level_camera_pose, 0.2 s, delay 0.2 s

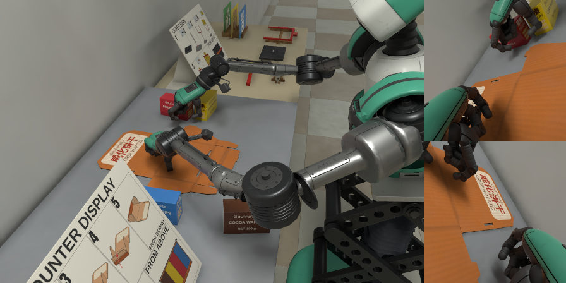R -99 660 1132, -15 99 6, -92 -11 -38, 29, tips 16 16 107, 16 77 108, 6 44 74, -10 40 66, -23 39 54. L -147 676 928, -11 96 24, 37 26 -89, 28, tips 16 -17 107, 16 -77 108, 6 -44 74, -10 -41 66, -21 -39 60. Base. Camera 683, 0 55 83, 100 1 0
R475665533485599506408489462029t500500500i500500500m500500500r500500500l500500500 L463669482489596524537526411028t500500500i500500500m500500500r500500500l500500500 B500500500

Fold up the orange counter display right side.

R476665533489599503408490463029i500499500l503499509 L463671482489596524537526411029t500501500
